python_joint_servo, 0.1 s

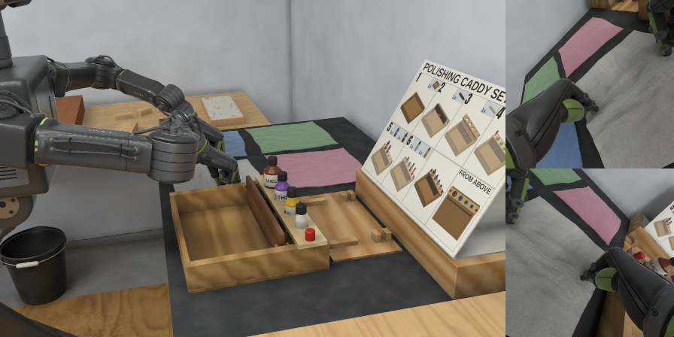R joints 79 12 -96 98 41 -78 88, 479 61 15, -1 3 -100, 99 13 -1, 0, tips 14 53 123, 25 46 124, 4 55 125, -10 43 56, -22 42 51. L joints 69 66 -84 116 -131 55 -126, 477 258 16, -2 -4 -100, -99 13 1, 0, tips 14 -47 124, 24 -47 125, 7 -53 126, -10 -43 56, -22 -42 51. Torso joints 374. Base. Camera 328 -1173 591, 17 91 -39, 98 -21 -5
right.servo_j([1.377, 0.206, -1.678, 1.718, 0.720, -1.353, 1.530])
right.gripper.move(0.000)
right.move_thumb(0.014, 0.053, 0.123)
right.move_index(0.025, 0.046, 0.124)
right.move_middle(0.004, 0.055, 0.125)
right.move_ring(-0.010, 0.043, 0.056)
right.move_little(-0.022, 0.042, 0.051)
left.servo_j([1.204, 1.157, -1.471, 2.019, -2.286, 0.961, -2.203])
left.gripper.move(0.000)
left.move_thumb(0.014, -0.047, 0.124)
left.move_index(0.024, -0.047, 0.125)
left.move_middle(0.007, -0.053, 0.126)
left.move_ring(-0.010, -0.043, 0.056)
left.move_little(-0.022, -0.042, 0.051)
torso.move(0.374)
base.move(0.000, 0.000, 0.000)

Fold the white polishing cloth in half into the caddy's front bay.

right.servo_j([1.379, 0.207, -1.676, 1.719, 0.726, -1.357, 1.529])
right.move_thumb(0.018, 0.075, 0.111)
right.move_index(0.019, 0.035, 0.119)
right.move_middle(0.005, 0.044, 0.118)
right.move_ring(-0.011, 0.043, 0.056)
right.move_little(-0.021, 0.041, 0.052)
left.servo_j([1.207, 1.160, -1.470, 2.023, -2.281, 0.965, -2.204])
left.move_thumb(0.019, -0.077, 0.110)
left.move_index(0.019, -0.034, 0.118)
left.move_middle(0.005, -0.038, 0.118)
left.move_little(-0.021, -0.042, 0.051)
